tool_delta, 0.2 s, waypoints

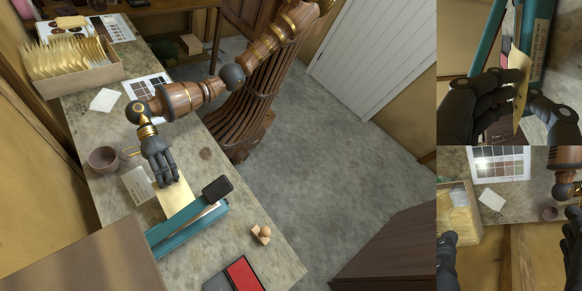R -261 213 608, 0 100 0, 53 0 -85, 126, tips 0 -75 145, 23 74 147, 0 74 147, -23 74 147. L -57 578 247, 48 34 -81, -17 94 29, 0, tips 0 16 145, 23 5 137, 0 0 137, -23 4 137. Camera 687, 12 82 56, 99 -15 0

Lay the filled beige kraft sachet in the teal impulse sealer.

R501501499500500500500 L499495528500500500501t500497499i500500500m500503497r500501499
